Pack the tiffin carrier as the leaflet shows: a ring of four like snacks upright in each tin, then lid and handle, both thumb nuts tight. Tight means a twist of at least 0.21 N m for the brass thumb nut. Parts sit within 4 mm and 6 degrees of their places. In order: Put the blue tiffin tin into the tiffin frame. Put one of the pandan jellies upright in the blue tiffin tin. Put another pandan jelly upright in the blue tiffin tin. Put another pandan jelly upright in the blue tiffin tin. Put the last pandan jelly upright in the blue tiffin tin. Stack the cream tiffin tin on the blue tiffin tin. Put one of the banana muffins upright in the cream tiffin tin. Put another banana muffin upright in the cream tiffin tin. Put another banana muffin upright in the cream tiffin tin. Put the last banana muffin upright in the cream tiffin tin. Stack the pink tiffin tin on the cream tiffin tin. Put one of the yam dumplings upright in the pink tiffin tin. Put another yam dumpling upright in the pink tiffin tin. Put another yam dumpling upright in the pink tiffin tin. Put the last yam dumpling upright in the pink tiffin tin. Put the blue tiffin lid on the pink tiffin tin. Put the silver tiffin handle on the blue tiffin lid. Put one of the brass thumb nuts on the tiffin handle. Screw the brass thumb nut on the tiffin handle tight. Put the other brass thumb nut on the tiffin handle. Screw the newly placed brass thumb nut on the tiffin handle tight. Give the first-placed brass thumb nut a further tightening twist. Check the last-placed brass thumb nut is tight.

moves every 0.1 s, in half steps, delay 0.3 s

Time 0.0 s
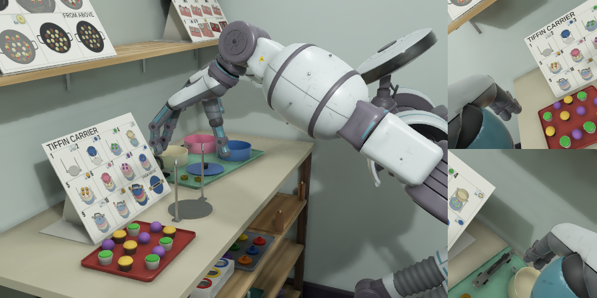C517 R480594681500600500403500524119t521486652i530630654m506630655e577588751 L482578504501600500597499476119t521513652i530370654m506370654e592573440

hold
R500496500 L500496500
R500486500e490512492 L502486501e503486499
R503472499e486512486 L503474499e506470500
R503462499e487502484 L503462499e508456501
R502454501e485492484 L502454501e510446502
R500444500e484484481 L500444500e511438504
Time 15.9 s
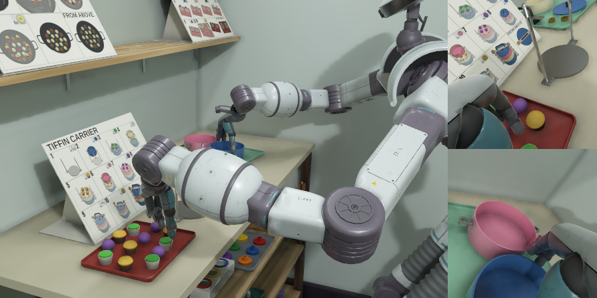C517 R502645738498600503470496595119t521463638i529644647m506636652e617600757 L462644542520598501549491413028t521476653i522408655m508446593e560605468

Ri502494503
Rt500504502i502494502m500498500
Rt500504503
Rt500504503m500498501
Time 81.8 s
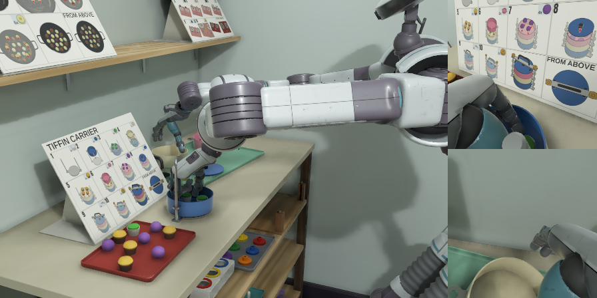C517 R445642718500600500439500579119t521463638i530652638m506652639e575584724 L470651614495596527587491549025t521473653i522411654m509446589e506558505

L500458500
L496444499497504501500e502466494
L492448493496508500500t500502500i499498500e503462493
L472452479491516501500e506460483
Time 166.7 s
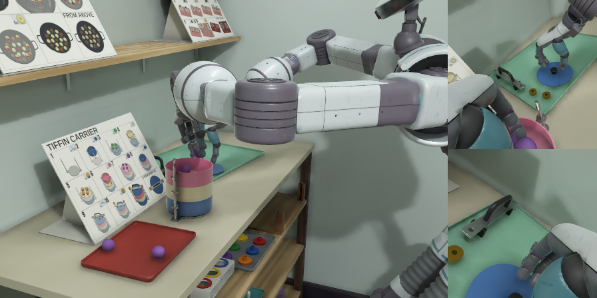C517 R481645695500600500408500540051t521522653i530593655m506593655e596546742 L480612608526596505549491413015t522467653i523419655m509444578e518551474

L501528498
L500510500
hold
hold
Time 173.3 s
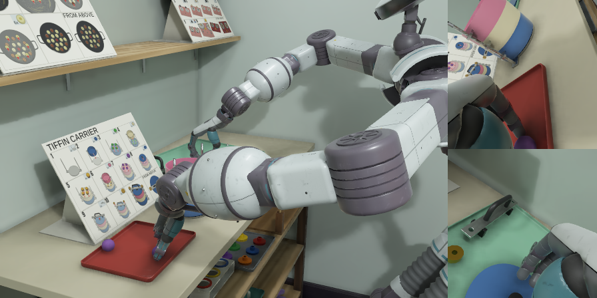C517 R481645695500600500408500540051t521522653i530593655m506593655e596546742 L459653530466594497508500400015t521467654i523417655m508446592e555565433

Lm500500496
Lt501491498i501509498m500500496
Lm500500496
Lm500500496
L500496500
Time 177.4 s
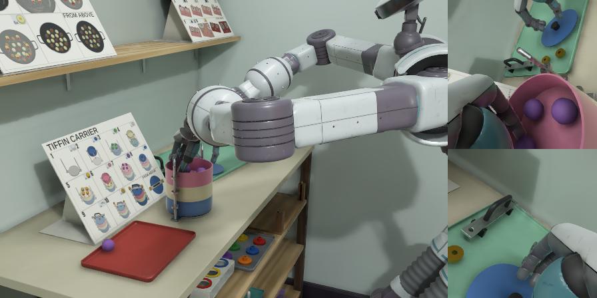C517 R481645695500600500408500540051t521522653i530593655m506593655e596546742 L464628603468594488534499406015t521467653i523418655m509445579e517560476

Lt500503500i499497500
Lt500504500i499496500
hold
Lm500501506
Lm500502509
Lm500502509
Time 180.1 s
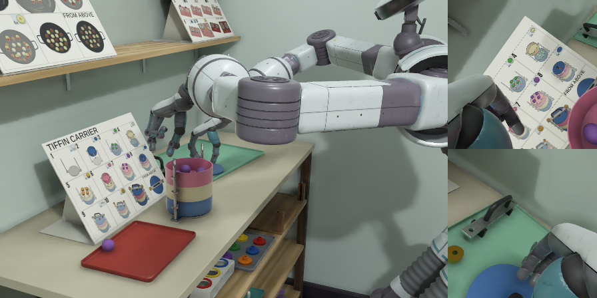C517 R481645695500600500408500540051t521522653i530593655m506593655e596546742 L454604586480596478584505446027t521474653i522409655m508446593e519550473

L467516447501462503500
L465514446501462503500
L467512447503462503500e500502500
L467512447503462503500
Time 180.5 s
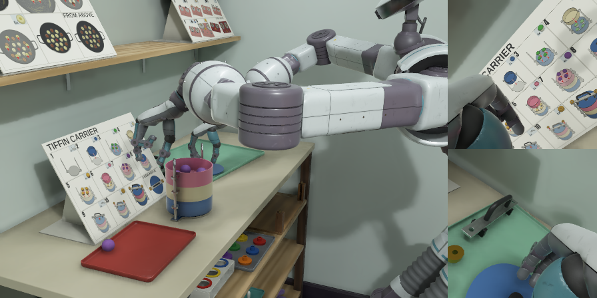C517 R481645695500600500408500540051t521522653i530593655m506593655e596546742 L447608575485596476596508472027t521474653i522409655m508446593e520552471

L467510447500462504500
L467510447500462504500
L467510447500462504500
L465514446501462503500e494504511
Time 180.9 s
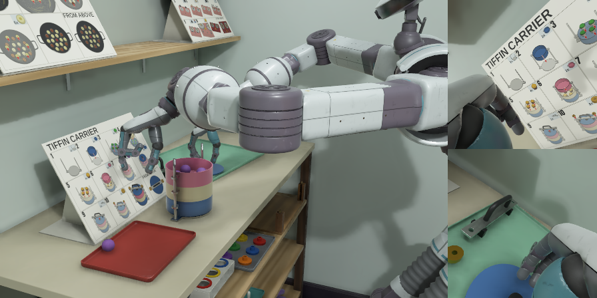C517 R481645695500600500408500540051t521522653i530593655m506593655e596546742 L440610563490596476600510500027t521474653i522409655m508446593e520553471

L468520449500462504500e490504515
L469528452500462504500e488510519
L473538458500462504500
L476544463500462504500
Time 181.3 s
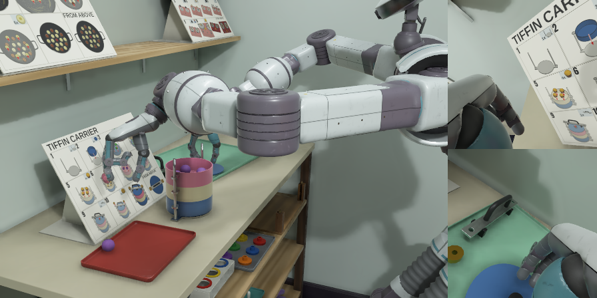C517 R481645695500600500408500540051t521522653i530593655m506593655e596546742 L433613552495597475595512527027t521474653i522409655m508446593e519555472

L482556470499462504500
L484560475499462504500
L487560482498462506500e483530540
L490562488498462506500e480532546
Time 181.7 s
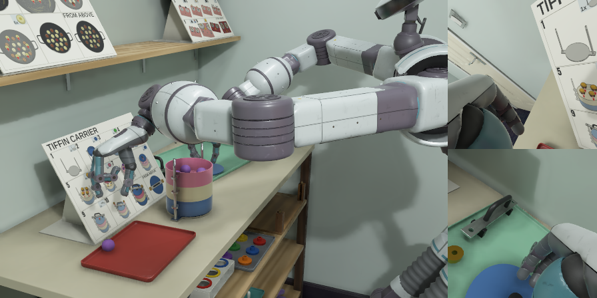C517 R481645695500600500408500540051t521522653i530593655m506593655e596546742 L428621543499597475584514553027t521474653i522409655m508446593e517559475

L492564493498462506500e482536549
L496566494499462504500e483540549
L498556499499470504500
L498546499497478503500
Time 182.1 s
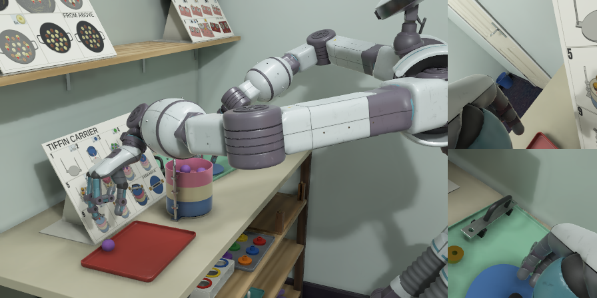C517 R481645695500600500408500540051t521522653i530593655m506593655e596546742 L425633539503597475565517574027t521474653i522409655m508446593e514565483

L500528500
hold
L501500498500500500500
hold
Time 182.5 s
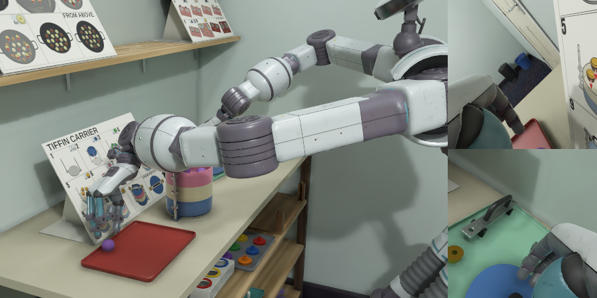C517 R481645695500600500408500540051t521522653i530593655m506593655e596546742 L425645539506597475548519585027t521474653i522409655m508446593e511573492

L500502500
L501518498
L500534494
L501542492
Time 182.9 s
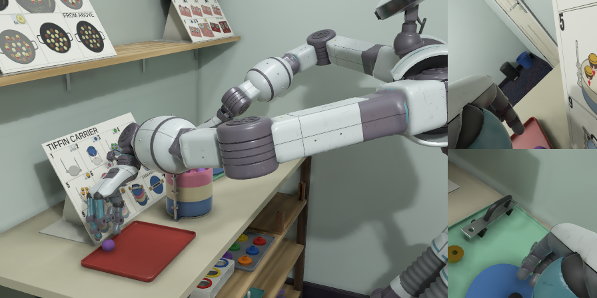C517 R481645695500600500408500540051t521522653i530593655m506593655e596546742 L425645539506597475548519586027t521474653i522409655m508446593e511574493

L500534496
L500522500e502504501
hold
L501506498500500500500t501497501i500505500
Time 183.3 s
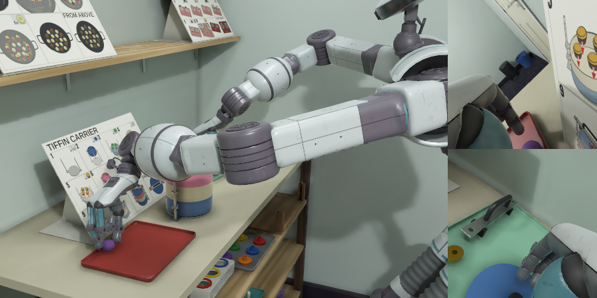C517 R481645695500600500408500540051t521522653i530593655m506593655e596546742 L425651538506597475548519586027t521474653i522409655m508446593e512577493

Lt501496501i500506500
Lt501496500i500506500
Lt501494500i501506500
Lt501494500i501506500
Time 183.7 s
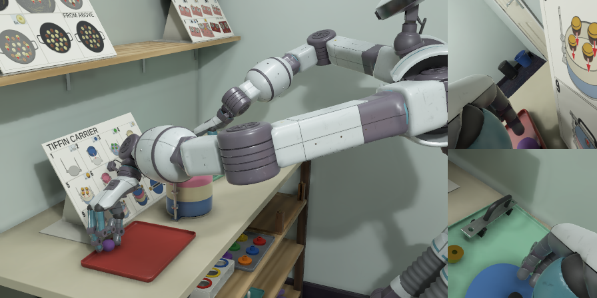C517 R481645695500600500408500540051t521522653i530593655m506593655e596546742 L425653538506597475548519586024t520472653i522411655m508446593e512577493

Li501506500
Lt501499500i500502500
Lt501496499i500505499m500500498
Lt502492498i501508498m500501496
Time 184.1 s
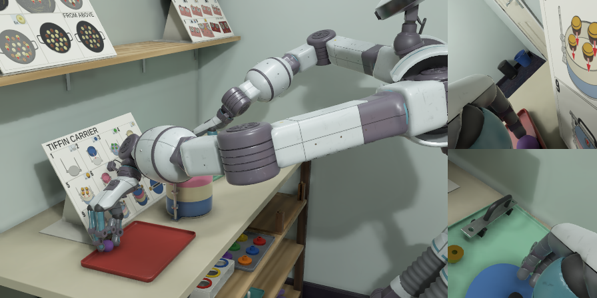C517 R481645695500600500408500540051t521522653i530593655m506593655e596546742 L425653538506597476548519586016t520468654i523418655m508446593e512577493

Lt502490497i502510497
Lm500500496
Lt501489498i501510498m500500496
Lm500500496
Lm500500496
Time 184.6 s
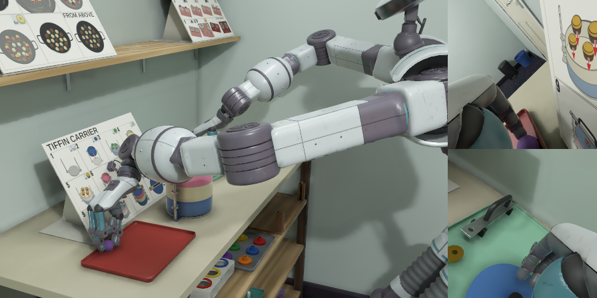C517 R481645695500600500408500540051t521522653i530593655m506593655e596546742 L425653538506597475548519586014t521467653i523420655m508446590e512577493

hold
L500492500t502490498m500500496
L500474500
L503444503500502500500m500500496
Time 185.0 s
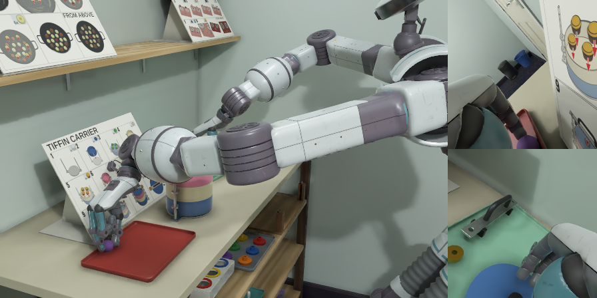C517 R481645695500600500408500540051t521522653i530593655m506593655e596546742 L425653538506597475548519586013t520466653i523420655m509446585e512577493

L508416507501504498500e500458483
L516400519500508500500m500499498e501448481
L525400531500514500500e501450481
L536410541499518497500e502458484
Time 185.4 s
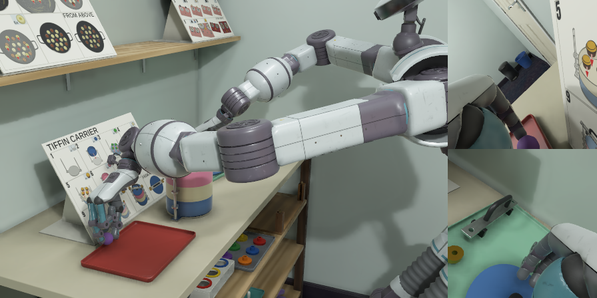C517 R481645695500600500408500540051t521522653i530593655m506593655e596546742 L425648538506597475549519585013t521467653i523420655m509446581e512575492

L543416550499520497500e500448489
L551424562501520498500e496422500
L557436569501518498500e492406514
L562444573501518498500e493398525
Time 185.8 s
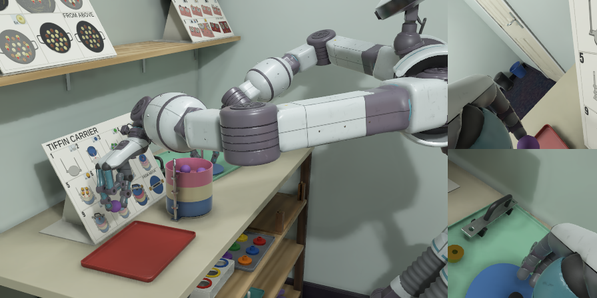C517 R481645695500600500408500540051t521522653i530593655m506593655e596546742 L430627544503597475556519580014t521467653i523420655m509445579e512565488

L565450576501518498500e496394533
L565454578501518498500e500390540
L567456579501518498500e502388550
Re500498500 L569466577499518497500e504410551
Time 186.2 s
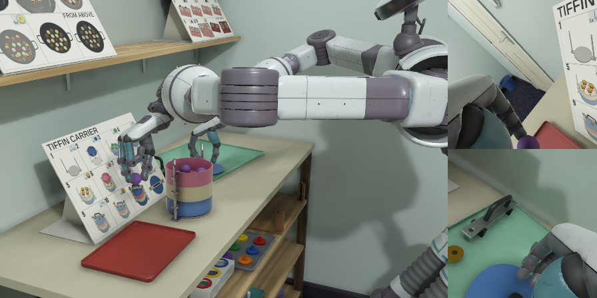C517 R481645695500600500408500540051t521522653i530593655m506593655e596546742 L443612559499597474568519570014t521467653i523420655m509445579e511547489

L570468580499520497500e504424551
L570480580499520497500e504438553
L570482582501518498500e501452554
L570512576501516496500e492488555
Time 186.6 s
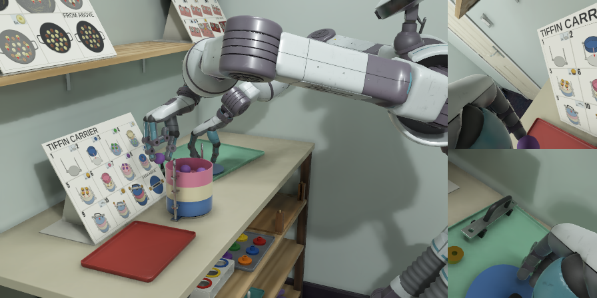C517 R481645695500600500408500540051t521522653i530593655m506593655e596545742 L457604575496596474577520560014t521467653i523420655m509445579e511526498

L560530568501514498500e488506549
L545558551501510498500e483528545
L525580531501506498500e481544533
L510582512e484542524
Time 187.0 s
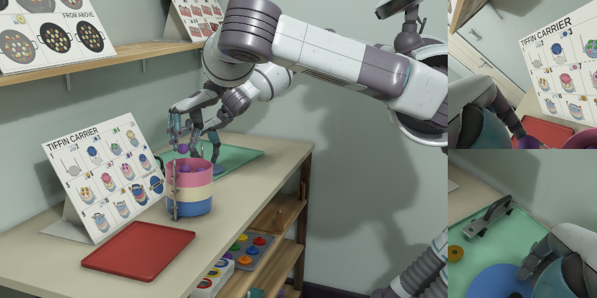C517 R481645695500600500408500540051t521522653i530593655m506593655e596545742 L472603591493597475585519550014t521467653i523420655m509445579e511517510

L504566501
L501540498
L500512500
hold
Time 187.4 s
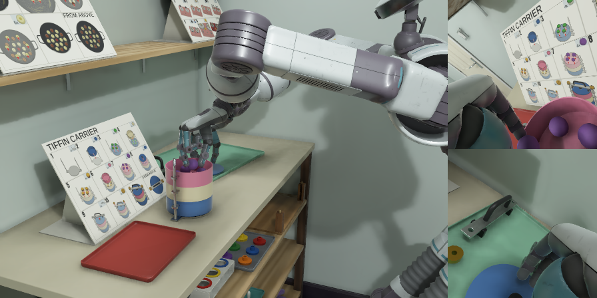C517 R481645695500600500408500540051t521522653i530593655m506593655e596545742 L477619597493597475587519546014t521467653i523420655m509445579e508524518

hold
hold
L500512500
L500524500501498503500
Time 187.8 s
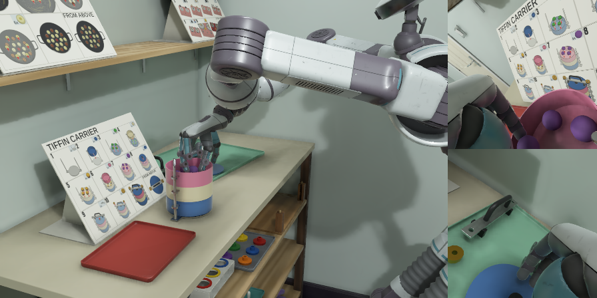C517 R481645695500600500408500540051t521522653i530593655m506593655e596545742 L477622597493597475587518546014t521467653i523420655m509445579e507527519

L500528500
L498524499t501492498i501508498m500499500
Lt500497499i500503499
L501506498t500501500i500499500m500501500
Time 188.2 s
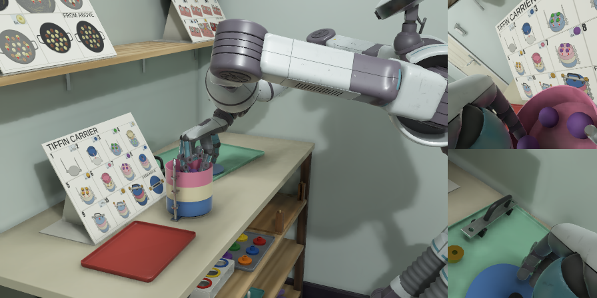C517 R481645695500600500408500540051t521522653i530593655m506593655e596545742 L477625597492597476586519547014t521467653i523420655m509445579e506529519

Lm500501500
Lt500501500i500499500
Li500499500
Lt500503500i499497500
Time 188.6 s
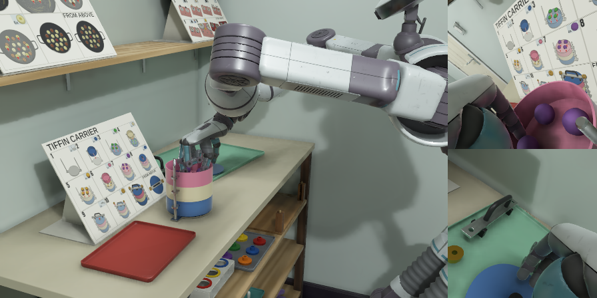C517 R481645695500600500408500540051t521522653i530593655m506593655e596545742 L477627597492597476586519547016t521468653i523419655m509445579e506531519

Lt501507500i499492499m500500504
Li499494499m500500507
Lt501506500i500497500m500499509
Lt501504500m500500508
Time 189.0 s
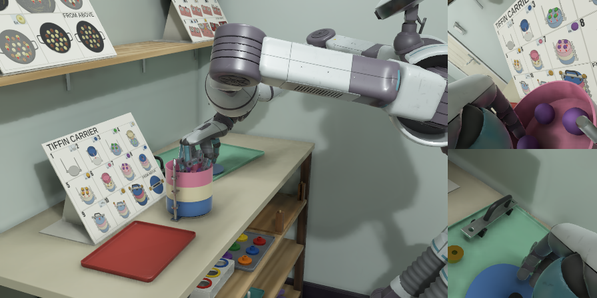C517 R481645695500600500408500540051t521522653i530593655m506593655e596545742 L477627597492597476586519547018t520469653i523417655m509445579e506531519

Li500501500m500500503
Lm500500503
Lm500500503
hold
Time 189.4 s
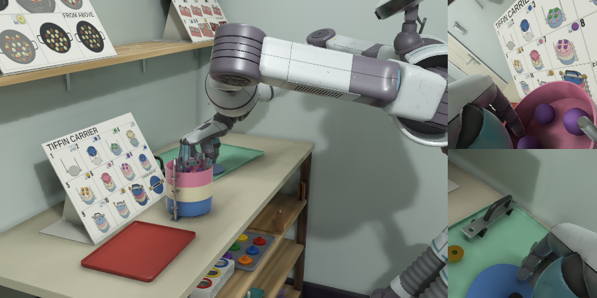C517 R481645695500600500408500540051t521522653i530593655m506593655e596545742 L477627597492597476586519547026t521474653i522411655m509445588e506531519

R500502500 L499498502m500500502
R500512500 L501480503t501501501
R500524500t500501500i500498500m500498500 L500456500500502500500t501504500i500497500e508466490
R500528500t500505500i500495500m500495500 L500424496503510499500t500501500e517448472
R500526500i500495500m500495500 L499406487505518498500t499500500e524442441
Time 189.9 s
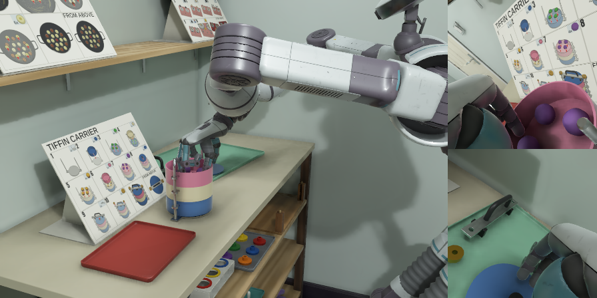C517 R481645695500600500408500540051t521522653i530593655m506593655e596545742 L477627597492597476586519547026t521475653i522412655m509446592e506531519

R501514498i500495500m500495500 L499414463508524497500t499498500e532450409
Rt500504500i500495500m500495500 L494442438508526497500
Rt500504500i500495500m500495500 L488480412508530495500
Rt500504500i500495500m500495500 L486508396509534493500t500499500e556520335
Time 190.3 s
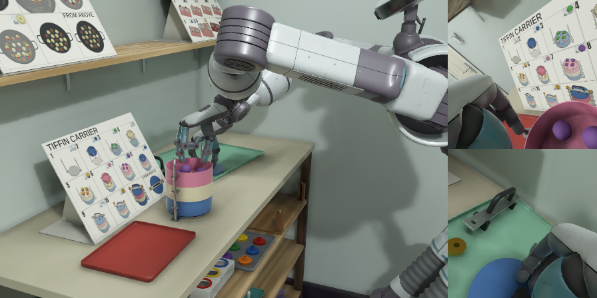C517 R481651695500600499408501540042t522526653i530589655m506589654e595548741 L477611596491597479590517540029t522477653i522409655m509446593e509522513

Rt500504500i500495500m500495500 L485528392512536492500e568536331
R500500500t500504500i500495500m500495500 L485538392512536492500e578546339
Rt500504500i500494500m500495500 L486546394510536491500e584554352
Rt500504500i500494500m500495500 L485548398510536491500e590556365
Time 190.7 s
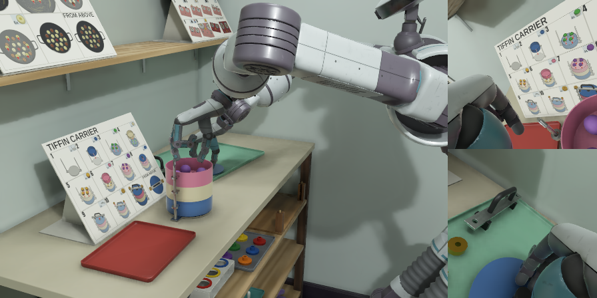C517 R481651695500600499408500540033t522530653i530583655m506583655e595548741 L475607580491598485597512522028t521476653i522409655m509446593e518520485

Rt499504500i500494500m500495500 L486554403510536491500
Rt499500500i500499500m500495500 L487558410508534490500e583576399
Rt500501500i500498500m500499500 L490550430507526492500
Rt501511497i500493497m500498498 L492538454506516496500
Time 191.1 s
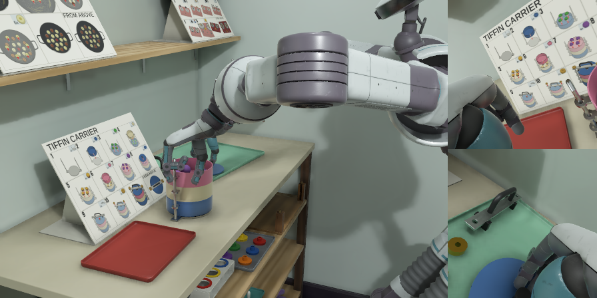C517 R481651695500600500408500540023t522534653i530577655m506577655e595548741 L472616559495600494600505496028t521475653i522409655m509446593e534530455

Rt502521494i500487495m500495497 L495518479503508499500
hold
Rm500494498
hold
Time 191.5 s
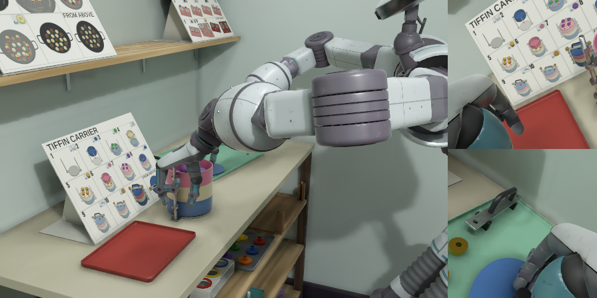C517 R481651694500600500408500540019t522536653i530574655m506575654e595548741 L470626544500600499597500477028t521475653i522409655m509446593e548541439

R501496498 L500502500
R501478498i499488497
R498454499
R497424501t502520494i499487495m501494497e514464503
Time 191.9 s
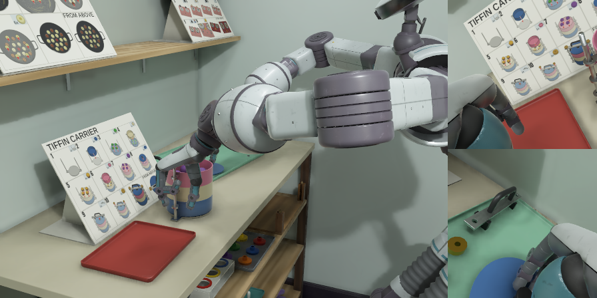C517 R481651695500600499408500540017t521537653i531573654m505574654e595548741 L470626544500600499597500476028t521475653i522409655m509446593e549542439

R501404498t503522494i499486495e519458505
R499390491t503524492i499485494m501493497e516452502
R501394481t503525492e508452497
R493392461m500492497
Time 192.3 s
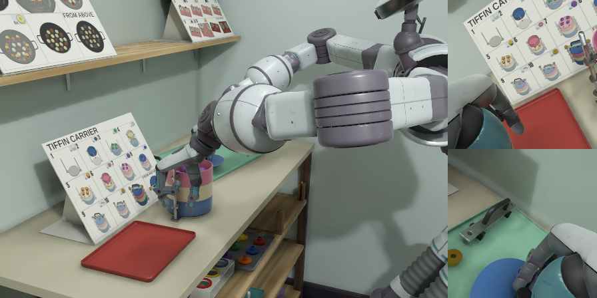C517 R481640695500600500408500540016t521537653i530573654m506574654e597544742 L470626544500600499597500476028t521475653i522409655m509446593e548542439

R494406442
R492424424e467458475
R489436410e451458465 L498500499
R489450400e443464459
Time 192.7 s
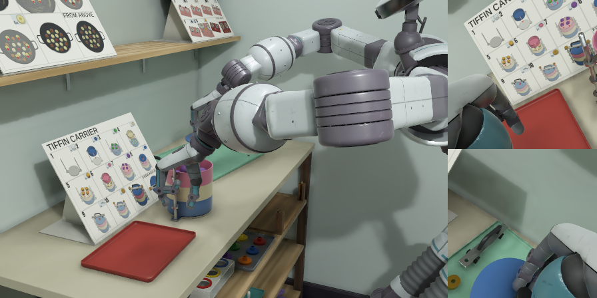C517 R481620691499600499408500540016t522538653i531573654m506574654e599535742 L470626544500600499597500476028t521475653i522409655m509446593e548541439

R490460396e439466453
R490466396502500501500
R491472394
R488470391e433474440
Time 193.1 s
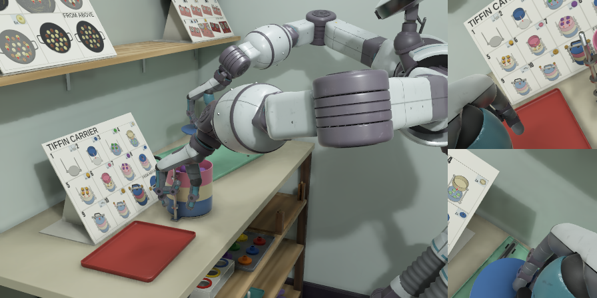C517 R479605670500600500408500540016t522538653i530573654m505574654e591527736 L470627544500600499597500476028t521475653i522409655m509446593e548542439

R488474391e433470434
R490476391e437472434
R490480391e439476430
R490478391e440478426
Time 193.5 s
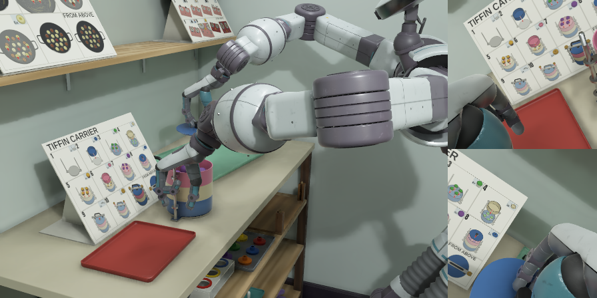C517 R477599648500600500408499540016t522538653i530573654m505574654e577521725 L470626544500600499597500476028t521475653i522409655m509446593e548542439

R490482391e442480422
R490500396e442492422
R490524407e444508428
R492554431e452528446
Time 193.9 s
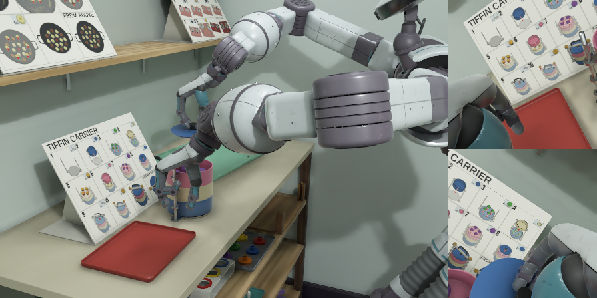C517 R475595628500600500408500540016t522538653i530573654m505574654e564516710 L470627544500600499597500476028t521475653i522409655m509446593e548542439

R495574456e462534460
R499572480
R501552496
R502528501
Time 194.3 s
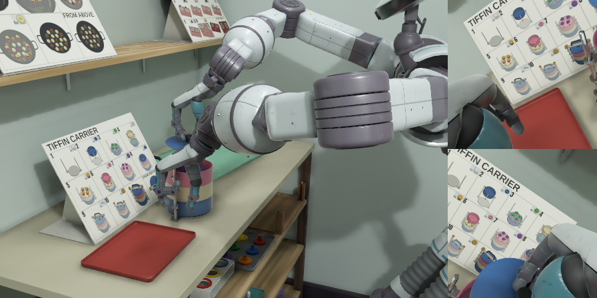C517 R473602607500600501408500540016t522538653i530573654m505574654e553517696 L470627543500600499597500476028t521475653i522409655m509446593e548542439

hold
R501498498
hold
hold
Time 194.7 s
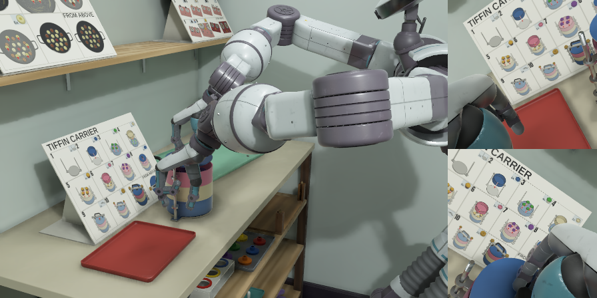C517 R472611606500600500408500540016t522538653i530573654m505574654e549523693 L470627544500600499597500476028t521475653i522409655m509446593e548542439

R499504502496502500500
R501508503494502500500
R503512503492500499500
R501510503
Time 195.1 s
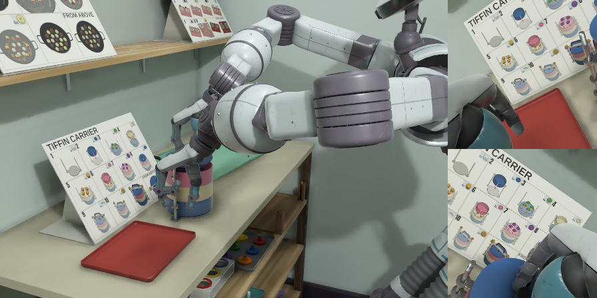C517 R472611605500600500408500540016t522538653i530573654m505574654e549523693 L470627544500600499597500476028t521475653i522409655m509446593e548542439

R501512503
R500512500
R500512500
R498510499
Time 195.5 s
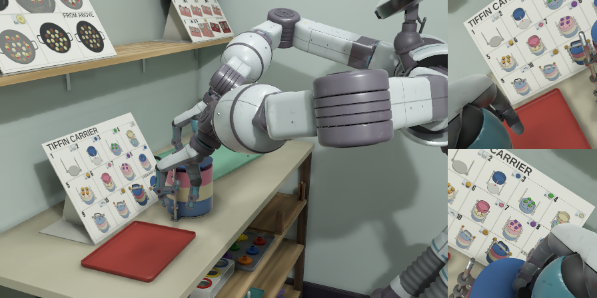C517 R473614606500600496409502540016t522538653i530573654m505574654e550525696 L470627544500600499597500476028t521475653i522409655m509446593e548542439

R500510500e498504499
R500512500e498504499
R500512500e499504502
R500512500e499504502
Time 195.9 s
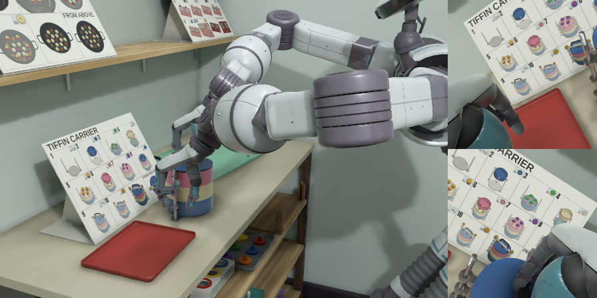C517 R473616606500600496409502540016t522538653i530573654m505574654e549527696 L470627544500600499597500476028t521475653i522409655m509446593e548542439

R500512500498500499500e500502500
Re500500500
R498502499500500500500 Le498506499
hold
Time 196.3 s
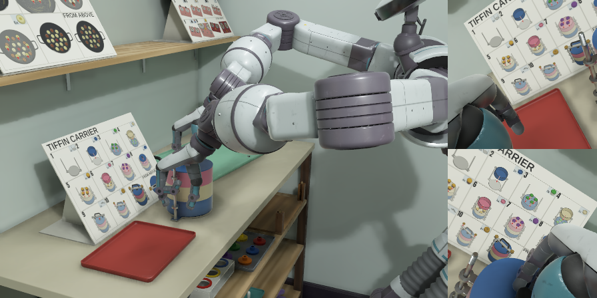C517 R473617606499600496409501540016t521537653i530573654m505574654e549527695 L470626544500600499597500476028t521475653i522409655m509446593e549542439

hold
hold
Rt504525491i499485494
R501502503
